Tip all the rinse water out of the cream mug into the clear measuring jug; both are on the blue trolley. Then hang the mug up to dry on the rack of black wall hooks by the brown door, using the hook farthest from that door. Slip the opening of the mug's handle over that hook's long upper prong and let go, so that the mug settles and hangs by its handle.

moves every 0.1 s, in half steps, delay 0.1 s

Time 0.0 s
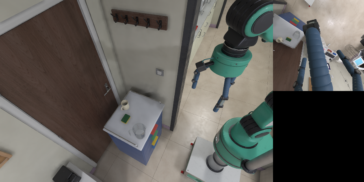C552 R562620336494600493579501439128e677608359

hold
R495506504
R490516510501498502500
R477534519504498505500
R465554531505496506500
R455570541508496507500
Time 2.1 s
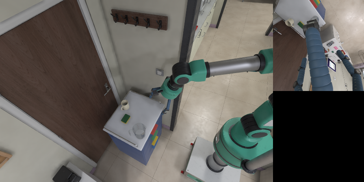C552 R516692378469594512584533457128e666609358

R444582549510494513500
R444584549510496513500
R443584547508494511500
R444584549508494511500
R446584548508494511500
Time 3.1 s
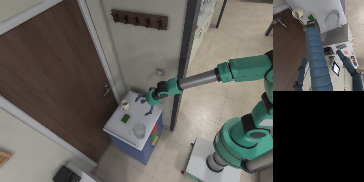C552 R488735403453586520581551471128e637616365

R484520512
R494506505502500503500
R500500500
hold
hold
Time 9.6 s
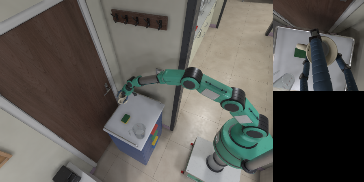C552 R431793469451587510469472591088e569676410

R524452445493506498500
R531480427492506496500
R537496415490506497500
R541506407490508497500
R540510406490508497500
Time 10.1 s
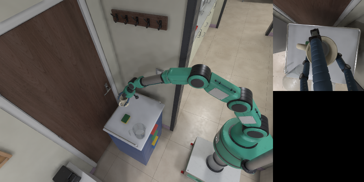C552 R438785451453588507475478594088e576663401

R540510406490506497500
R540510406490506497500
R541508407490508497500
R542510406489508496500
R541510407491506494500
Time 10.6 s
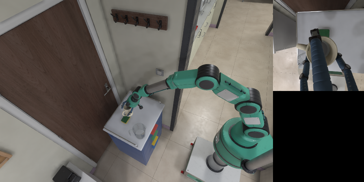C552 R448789426454589504482486597088e582653390

R539510409492506496500
R540510406490506497500
R541510407490508497500
R537508415490506497500
R532508426493504498500
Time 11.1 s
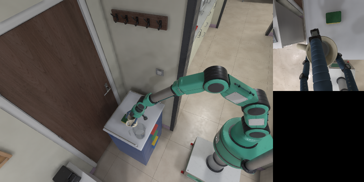C552 R457792401457590500489494599088e587647379

R523504448493504498500
R513500468
R506498485
R502498496
hold
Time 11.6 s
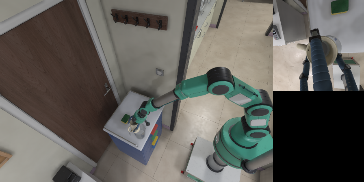C552 R461794391457590498491498600088e589645374

hold
hold
R506498491499502498500
R510500480497504500500
R519504461496506498500
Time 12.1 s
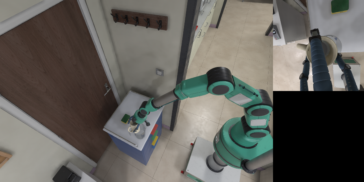C552 R462794390458591498492499600088e589645374

R525506444493506498500
R528508437489508496500
R527506440484508495500
R522506456476506495500
R515504474472504496500
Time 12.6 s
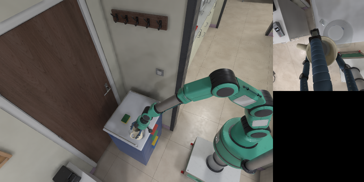C552 R468796375460591492499508600088e591643369

R508500494465500496500e492514533
R502498506462498496500e485520546
R497498512459500498500
R498500511459500498500
R499500508460500500500
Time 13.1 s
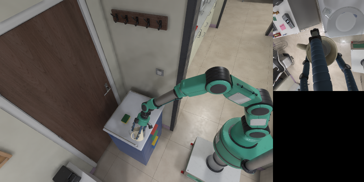C552 R469797374462585464501539592088e589647377

R499504506462500499500
R500508503460500497500
R499506506462500499500
R500508507464500499500
R501508504464500499500
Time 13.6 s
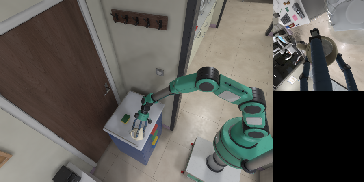C552 R469799375463569437502568573088e583658389

R499508506466500498500
R500506507469500498500
R502502509469500498500
R500500507469500498500
R499498508469500498500
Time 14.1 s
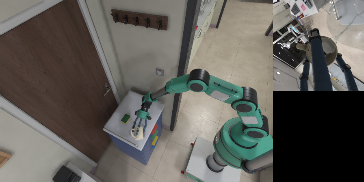C552 R469801377465548420503586551088e576670400

R500494510469500498500
R502492509469500498500
R500492510469500498500
R500492510466500498500
R498490511464502499500
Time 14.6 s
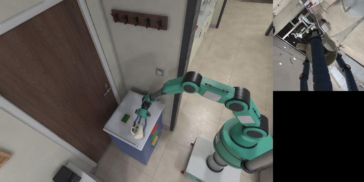C552 R469799379465525410504597525088e570683408

R498490511466502498500
R500490510472500499500
R502492509477500499500
R499496506484500499500
R500496503
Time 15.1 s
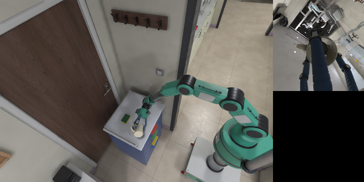C552 R468798382465502406505600500088e566696414

hold
hold
hold
hold
R502498499
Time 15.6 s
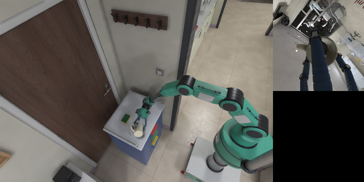C552 R468797382465500406505600498088e565698414

hold
hold
hold
hold
hold
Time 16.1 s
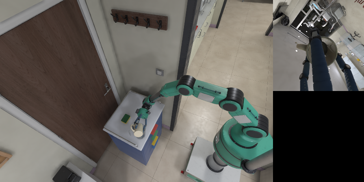C552 R468797382465500406505600498088e565697414

hold
hold
hold
hold
R502484503500504500500
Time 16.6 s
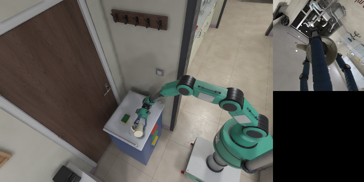C552 R468797382465500406505600498088e565697414

R503466508502508499500
R506438515504512495500
R508416521505518494500
R512400526507522492500
R515394531506524491500
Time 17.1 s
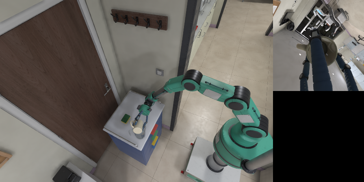C552 R470783386454504411509600500088e572684413

R516394538507524490500
R519396543507526490500
R521398549507530490500
R525402554509532488500
R525400554509532488500
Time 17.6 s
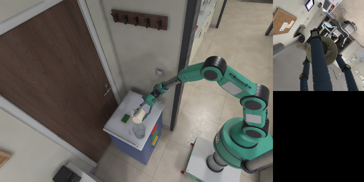C552 R475757397433515427519598503088e595654406

R525400554509532488500
R523404555509532488500
R525402557509532488500
R526400555509532488500
R526402555510532487500
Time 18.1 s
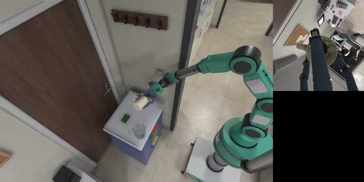C552 R482731412417528451531595503088e622631393

R523402555510532487500
R525402557510532487500
R525400557509532488500
R525400557510534490500
R526402555512534489500
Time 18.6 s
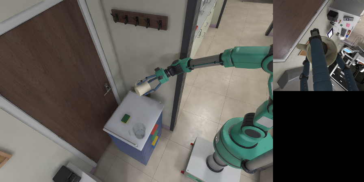C552 R489706426411541480542591500088e646618377

R526402555510534487500
R525400557509534488500
R525400557509532488500
R525402554509530488500
R525404554510528490500
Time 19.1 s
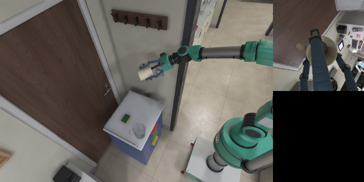C552 R497681441415551510551586493088e662611365

R523406555508526491500
R523400555507524492500
R526398555507524492500
R527400557508524491500
R527400557508524491500
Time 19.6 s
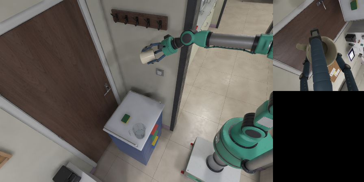C552 R505655455424557531555582486088e667609361

R525402557507524492500
R525406554507522492500
R524412549508520494500
R519432538506516495500
R509456526505512496500
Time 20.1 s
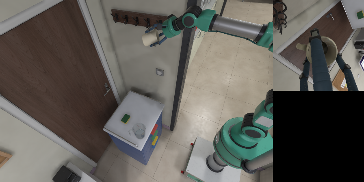C552 R513632468436560548558579479088e665608362

R504478515
R499490506
hold
hold
hold
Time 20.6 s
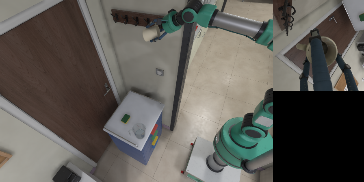C552 R513627471438560551558578478088e663609364

hold
R504498509500504497500
R508500521501508492500
R513500540502514486500
R515500554503520480500
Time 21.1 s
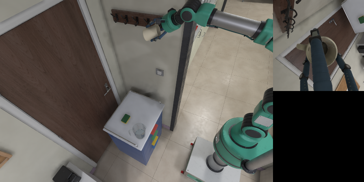C552 R515628474443562554561576476088e662609365

R517498560502524476500
R518500561502524476500
R519504558503520478500
R520508550502516483500
R517516537503510490500
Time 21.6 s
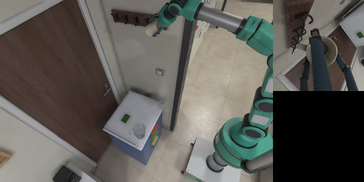C552 R520629489468571562569563464088e647611374

R514522529
R514526522502502499500
R514524519
R512526516
R510522513
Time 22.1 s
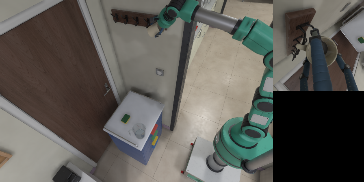C552 R523635496472572564570561462088e645612377

R507520510
R504520509
R505514506
R505506504
R503500500
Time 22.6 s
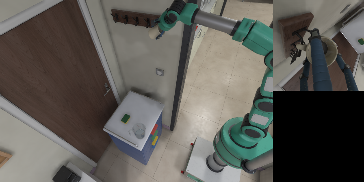C552 R525641499472572564570561462088e646612377

hold
hold
hold
hold
hold
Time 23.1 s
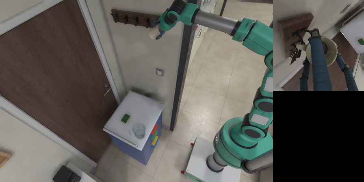C552 R525641499472572564570561462088e646612377

R500498500500500500532
hold
hold
hold
R502498499
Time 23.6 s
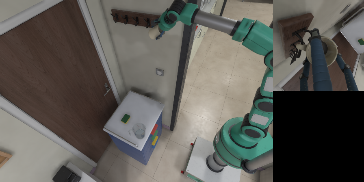C552 R525641499473572564570560462089e646612377

hold
hold
hold
R502496496
R503492490
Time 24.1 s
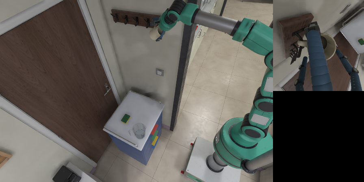C552 R525641499472572564570561462120e646612377

R505480479
R509468466
R513456450
R514446438
R514442428
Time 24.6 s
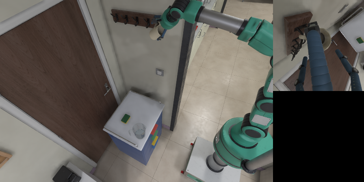C552 R527633490472571564570561463120e649611374

R514438425
R514438425
R514438428
R511448437
R509462456
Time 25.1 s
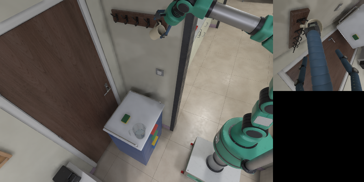C552 R530617470472571564570561463120e656609367

R503482478
R500494493
hold
hold
hold
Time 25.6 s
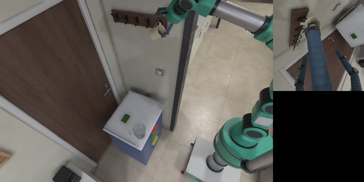C552 R531613466472572564570561462120e657609366

hold
hold
hold
hold
hold
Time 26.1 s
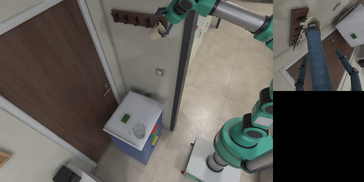C552 R531613466472572564570561462120e657609366

hold
hold
hold
hold
hold
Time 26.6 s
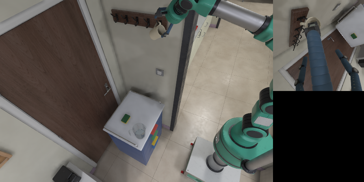C552 R531613466472572564570561462120e657609366

hold
hold
hold
hold
hold
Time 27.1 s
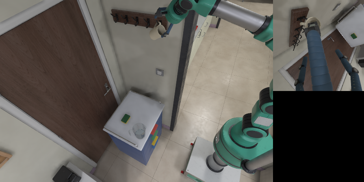C552 R531613466472572564570561462120e657609366

done
